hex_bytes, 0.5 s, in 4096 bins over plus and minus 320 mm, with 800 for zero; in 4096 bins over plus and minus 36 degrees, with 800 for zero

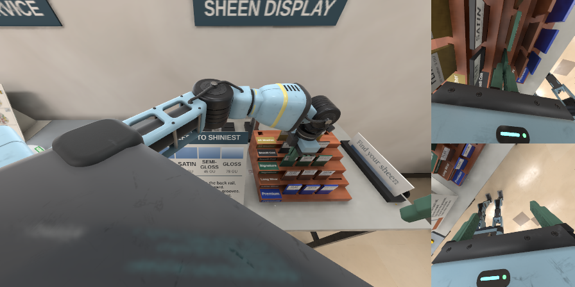R 362 244 41, 0 100 0, 84 0 -54, 110. L 294 445 341, 0 100 0, 1 0 -100, 5. Base. Head 33 47. Camera 588, 0 73 68, 100 0 0

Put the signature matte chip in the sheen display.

8008008008008008000007FF7FF834800800800FF6800800800800800
